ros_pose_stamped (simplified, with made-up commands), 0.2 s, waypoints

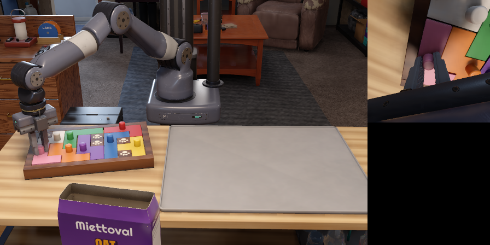R 583 -363 911, 0 0 -100, -69 72 0, 19. Base. Camera 1693 95 1548, -90 -3 -44, -3 100 -1
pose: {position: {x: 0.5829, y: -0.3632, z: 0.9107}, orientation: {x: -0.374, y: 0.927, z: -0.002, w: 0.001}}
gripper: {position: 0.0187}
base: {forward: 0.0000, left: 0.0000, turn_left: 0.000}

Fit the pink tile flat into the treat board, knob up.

pose: {position: {x: 0.5828, y: -0.3627, z: 0.9075}, orientation: {x: -0.374, y: 0.927, z: -0.002, w: 0.001}}
gripper: {position: 0.0000}
base: {forward: 0.0000, left: 0.0001, turn_left: 0.000}
